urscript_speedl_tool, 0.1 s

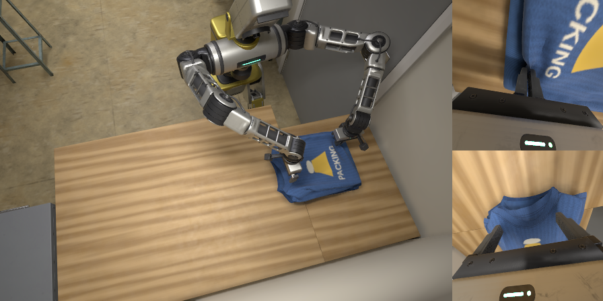R 274 1098 378, 9 100 3, -27 -1 96, 110. L 528 1160 512, 0 100 0, -97 0 -23, 5. Base. Camera 1223, 2 93 38, 100 -3 0

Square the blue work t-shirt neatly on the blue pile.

speedl(in_tool([0.000, 0.000, 0.000, 0.00, 0.00, 0.00]), a=5) # right
rq_move(0) # right
speedl(in_tool([0.000, -0.001, -0.010, 0.00, 0.00, 0.00]), a=5) # left
rq_move(246) # left
set_base([0.000, 0.000, 0.00])
